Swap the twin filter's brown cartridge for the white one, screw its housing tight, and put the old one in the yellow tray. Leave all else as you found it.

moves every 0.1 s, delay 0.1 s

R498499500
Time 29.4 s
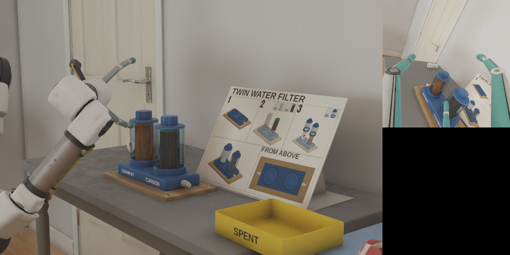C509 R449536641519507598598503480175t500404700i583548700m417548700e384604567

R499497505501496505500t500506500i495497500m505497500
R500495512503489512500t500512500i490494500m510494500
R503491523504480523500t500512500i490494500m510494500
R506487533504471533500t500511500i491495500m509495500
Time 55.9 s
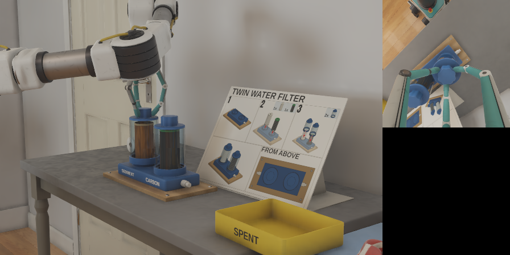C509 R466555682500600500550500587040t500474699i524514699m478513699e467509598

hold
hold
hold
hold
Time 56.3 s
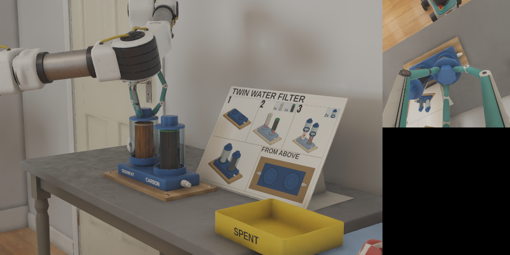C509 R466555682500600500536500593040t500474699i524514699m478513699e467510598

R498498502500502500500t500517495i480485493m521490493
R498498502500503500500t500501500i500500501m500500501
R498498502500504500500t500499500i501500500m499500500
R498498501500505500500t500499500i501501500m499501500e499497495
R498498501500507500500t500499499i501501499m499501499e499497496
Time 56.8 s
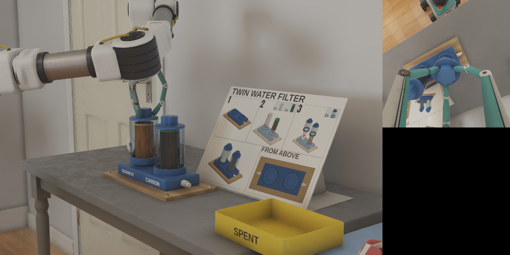C509 R466555682500600500538500593045t500471699i526515699m475514699e467509598

R498498500500511500500t500499500i502502500m499502500
R498498500500520500500t500496500i504503500m495503500
R498499500500531500500t500495500
R498499500500545499500t500496500
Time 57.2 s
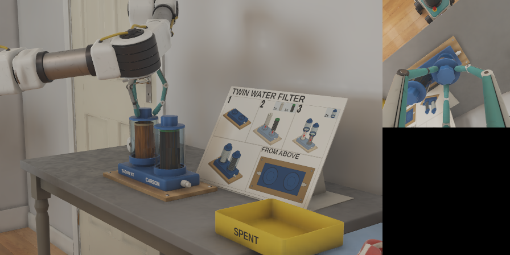C509 R465554682500600500556500583054t500467699i529517699m471517699e467508598

R499499500500557499500
R499499500500564500500e499498496
R499499500500567500500
R498499500500568500500
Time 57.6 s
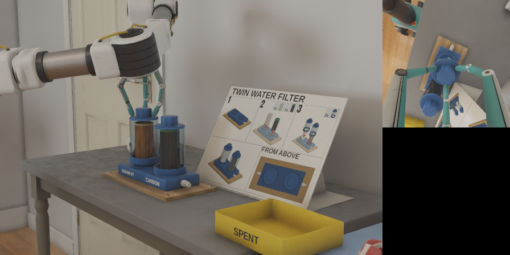C509 R465555682500600500592500539056t500465699i530518699m470517699e467508598

R498498500500568500500
R498498500500568499500e499497497
R499498500500568499500
R499499500500568499500
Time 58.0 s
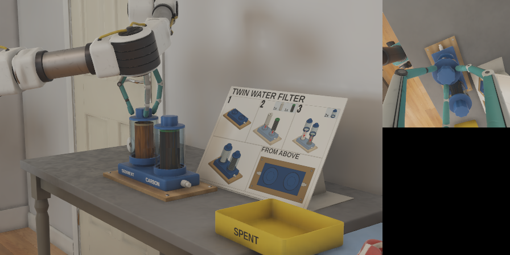C509 R465554682500600500593500464056t500465699i530518699m470517699e466507597

R498499500500568500500e498495495
R498499500501568500500
R498498500501568500500
R498499501500568500500
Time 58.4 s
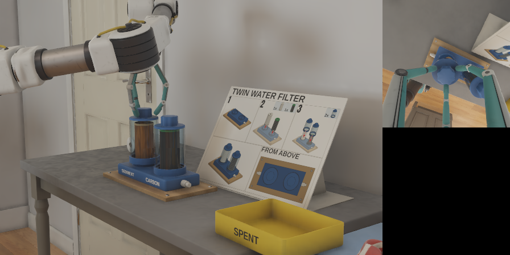C509 R465554682500600500542500409056t500465699i530518699m470517699e466505597

R499499501500568500500
R499499501500568500500
R498499500500568500500e499497497
R498499500500568500500
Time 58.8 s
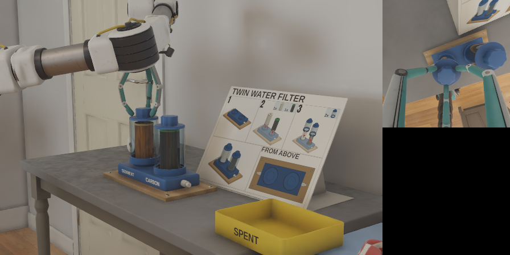C509 R466554682500600500467500406056t500465699i530518699m470517699e466505596

R498499500499568500500
R499498500500568500500e499496499
R498498500500568500500
R499498500500568499500
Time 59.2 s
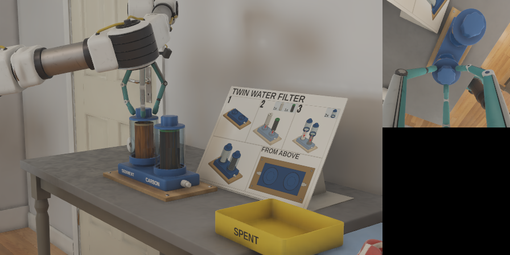C509 R466554682500600500407500464056t500465699i530518699m470517699e465503596

R498499500500568500500e499496498
R499499500500568500500
R498499500500565500500
R498498500500547500500
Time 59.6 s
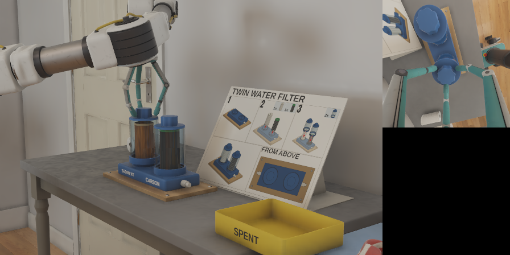C509 R466554682500600500408500538056t500465699i530518699m470517699e465501596

hold
hold
hold
hold
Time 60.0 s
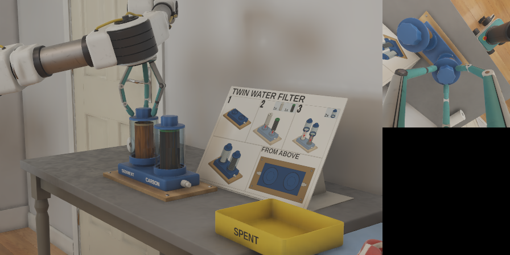C509 R465554682500600500418500558056t500465699i530518699m470517699e465501596

hold
R499499500500499500500t500504500i496497500m504498500
R499499500500498500500
R499499500500497500500t500504500
R498499500500496500500t500504500i496498500m504498500
R498499500500493500500i496498500
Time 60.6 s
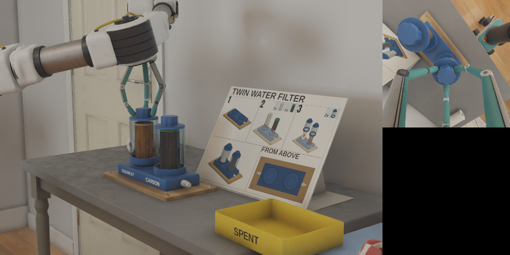C509 R466554682500600500418500557048t500469699i526515699m474515699e465501596

R498499500500489500500t500504500i501500500m504498500
R499499501500480500500t500505499i493496498m507496498
R499498501500469499500t500517495i478486492m523488492e500500499
R498498501500455499500t500529490i463477484m537480484
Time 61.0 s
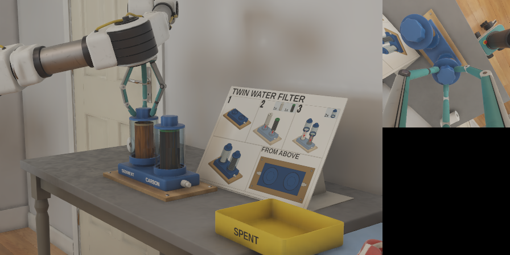C509 R466555682500600500412500547044t500472699i525515699m475513699e465501596

R498498500500444499500t500531489i460475482m541479482
R498498500500437500500
R498498500500434500500e501505500
R498498500500432500500i461474482
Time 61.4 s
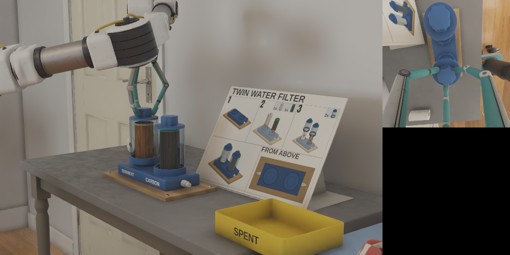C509 R466555682500600500400500492040t500474698i523515699m477513698e465502596

R498497500500432500500
R498497500500432500500
R498498500500432499500e500502498
R498498500500432499500
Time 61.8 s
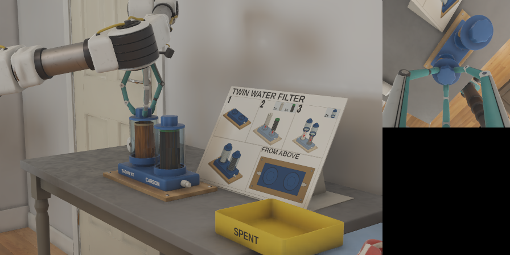C509 R465555682500600500433500425040t500474698i523515699m477513698e466504596

R498497500500432500500
R499498500500432500500
R499498500500432500500
R499497500501432500500i462473482m541480482
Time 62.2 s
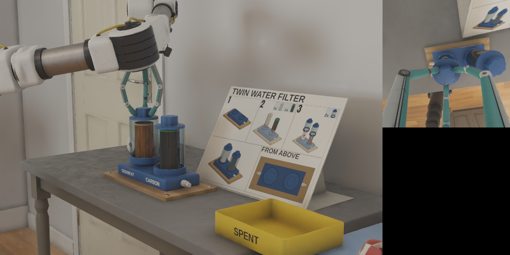C509 R465554682500600500504500400040t500474698i523515699m477513698e466504597

R499497500500432500500e500503497
R499497500500432500500
R499497501500432500500
R499498501500432500500
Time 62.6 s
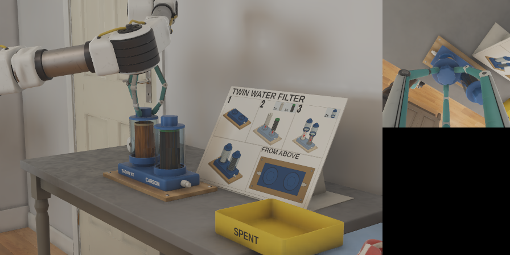C509 R465554682500600500572500431040t500474698i523514699m477513698e466506597

R499497501500432500500
R499497501500432500500
R499497501500432500500e500502498
R498497500500432500500
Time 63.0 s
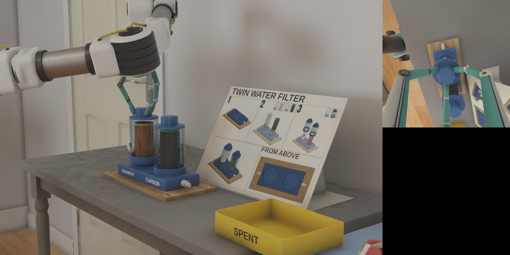C509 R466554682500600500600500500040t500474698i524514699m478514698e466507597

R498497500500433500500
R498497500500439500500i459476481m537478483
R498497500500446500500
R498497500500457500500
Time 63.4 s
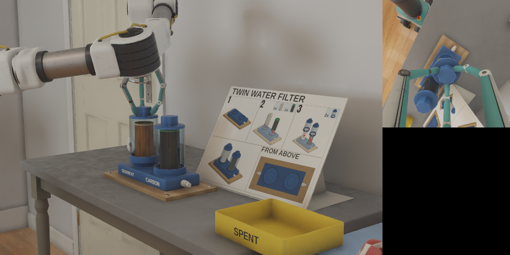C509 R466554682500600500568500574040t500474698i525513699m479515698e467508598

R498497500499467500500
R498497500499480500500
R499497500500490500500
Ri459477481m537477483
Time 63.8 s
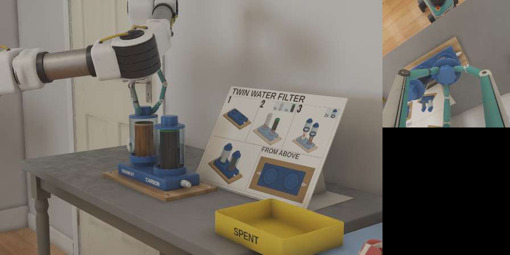C509 R465553682500600500539500592040t500474698i525513699m479515698e467509598

R498498500
hold
Ri458476481m537477483
R498491500500503500500e499494499
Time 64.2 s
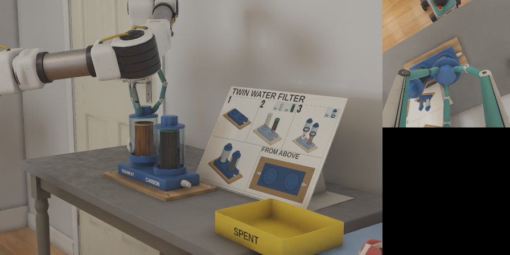C509 R465553682500600500536500593040t500474698i525514699m479514698e467509598

R499478500500510500500e497482499
R499459500500518500500
R498442500500526500500
R498430501500532500500e487445505
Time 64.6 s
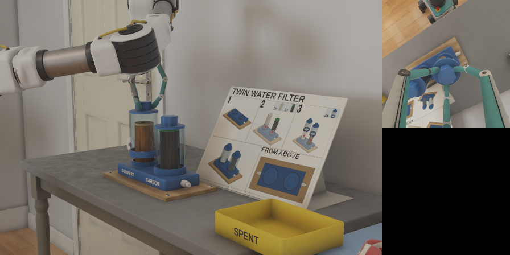C509 R466548682500600500544500590040t500474698i524514699m478514698e466505598

R499424503499536500500e479430501
R505429512499543499500e473422507
R514441528500551499500e476435525
R525463545500556499500i458477480m537477483e483455542
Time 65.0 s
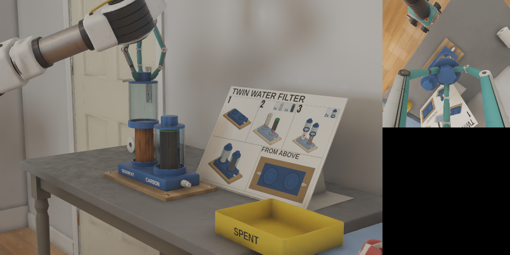C509 R466526683499600500575501566040t500474698i524514699m478514698e461485601

R533482557500558499500e490474556
R536498562500559499500e493487561
R536509563500560499500
R533523559501561498500
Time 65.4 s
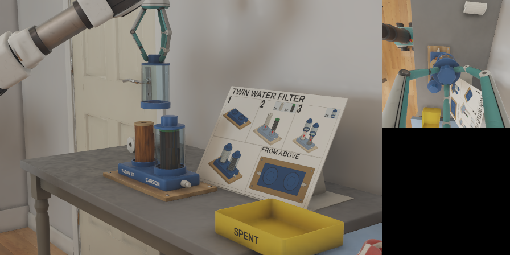C509 R477517702499600499600501500040t500474698i524514699m478514698e456472623

R528539551501561498500
R521554538501557498500
R513566524500551499500
R506572512500544499500
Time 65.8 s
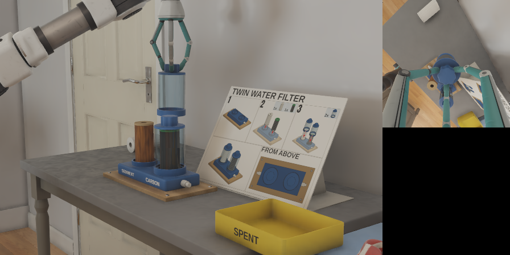C509 R486528717500600500582500443040t500474698i524514699m478514698e456475635

R501574504501539499500
R499566501501533499500
R497554500501527500500
R497536500501518500500
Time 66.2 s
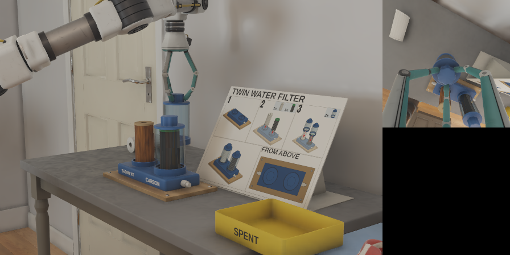C509 R488551720500600500548500412040t500474698i524514699m478514698e460484635

R498519500500510500500
R498506500
hold
hold
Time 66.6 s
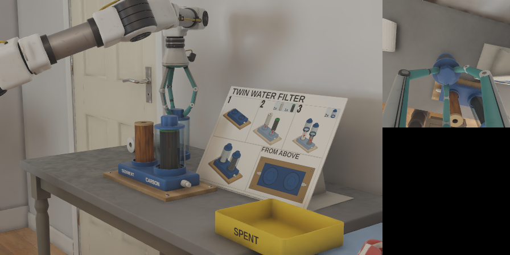C509 R488561720500600500533500406040t500474698i524514699m478514698e462488634

hold
R498507500t501529490
R497516500500500499500
R497520499
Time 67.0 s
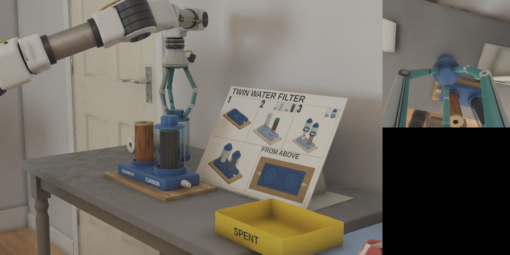C509 R488562720500600500533500405040t500474698i524514699m478514698e462488634

R497516499
R498508500
R498503500
hold
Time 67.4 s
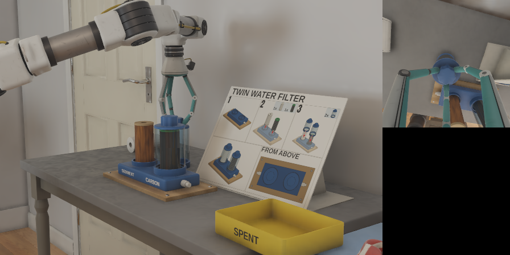C509 R488568720501600500532500405040t500474698i524514699m478513698e463491634

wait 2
R499500500t500515496i478487492m520488493
Rt500501500i500500501m500500501
Rt500499500i501501500m499501500
Rt500499500i501501500m499501500
R499500499t500499500i501501500m499501500
Rt500498500i502501500m499501500
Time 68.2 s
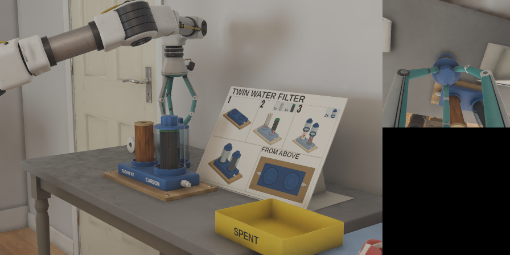C509 R488568720501600500533500405046t500471698i526515699m475515699e463491634

Rt500497500i503502500m497502500
Rt500497500
hold
Ri501501500m498501500
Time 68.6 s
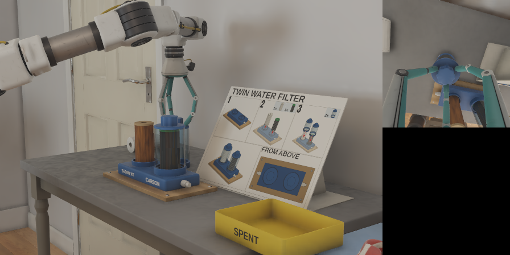C509 R488568720501600500533500405053t500467698i529517699m472516699e463491634

Rt500499501i501500500
Ri501500500m498501500
Rt500499500i501500500
Rt500499500
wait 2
R498486500t500494500i506503500m494503500
R497473499501502499500t500488500i511506500m490506500
R492459490502509497500t500487500i512507500m488507500e495479485
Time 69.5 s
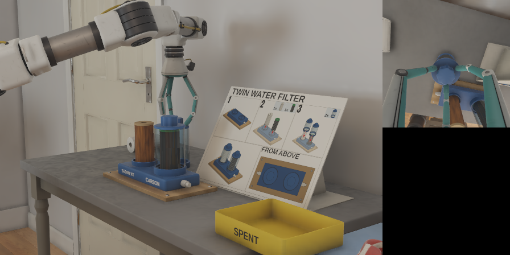C509 R488568720501600500533500405059t500464699i531518699m469518699e463491634

R484454478504519495500e494473464
R473462461508533493500e494472439
R464476448512544491500
R458488439516551491500
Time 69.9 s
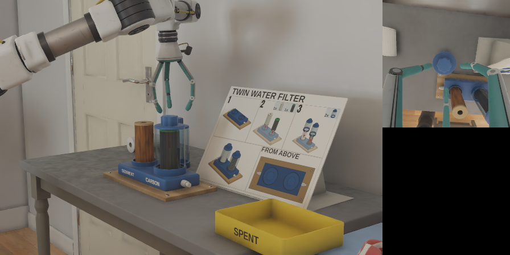C509 R484555715506600504515503401085t500451699i542525699m458525699e461482624

R456494437519553492500
R455497437522554494500e484504413
R456501439523552496500e485517420
R463511450521545498500e490527435
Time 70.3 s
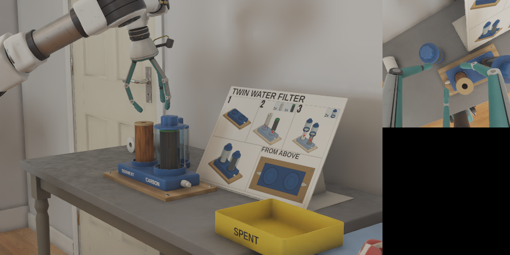C509 R472551695523596516460524411085t500451699i542525699m457525699e457479595

R474522463517535499500
R488532480511523500500
R498537493506513500500
R502536500
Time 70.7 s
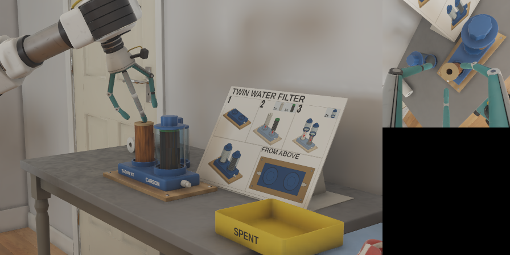C509 R464557682534591524429542444085t500451699i542525699m457525699e454487577

R504531503
R502520503
hold
hold
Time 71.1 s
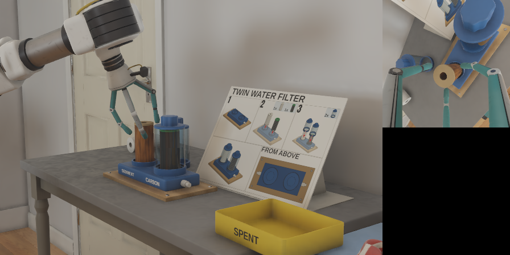C509 R465568682535591524426543448085t500451699i542525699m457525699e456491578

hold
hold
Rt500505500i496497500m504497500
hold
Rt500505500i496497500m504497500
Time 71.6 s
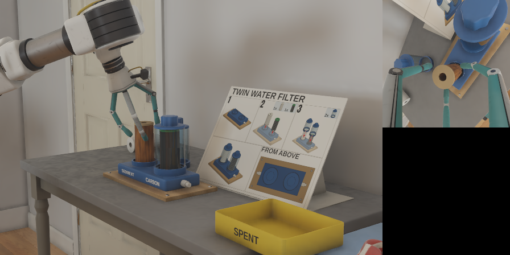C509 R465569682535590524426543448081t500454699i541523699m459524699e456491578

Rt500505500i496498500m504498500
Rt500505500i496498500m504498500
Rt500505500i496498500m504498500
Rt500505500i496498500m504498500
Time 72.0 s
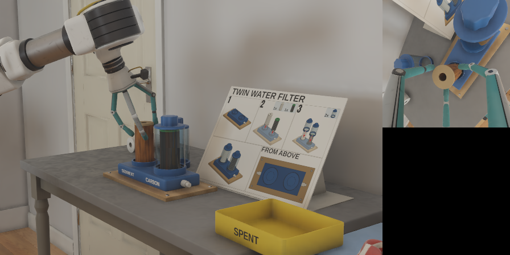C509 R465569682535590524426543448070t500460699i536521699m463521699e456491578

Rt500505500i496498500m504498500
Rt500505500i496498500m504498500
Rt500505500i496498500m504498500
Rt500505500i496498500m504498500
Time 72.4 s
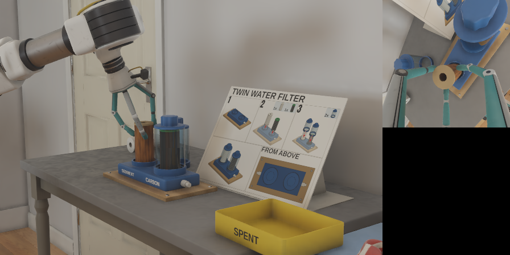C509 R465569682535590524426543448059t500465699i532518699m468519699e456491578

Rt500499500i496498500m504498500
Rt500505499i494496499m506496499
Rt500518495i478487494m521487494
Rt500531490i464479486m536480487
Rt500533489i459476483m541477483
